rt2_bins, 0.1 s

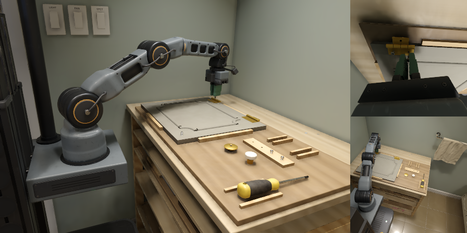R 651 165 76, -1 -1 -100, 26 -97 0, 8. Base. Camera 50 -822 362, 35 87 -33, 93 -37 1

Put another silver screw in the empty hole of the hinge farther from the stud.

0 128 128 125 128 128 128 255 128 128 128
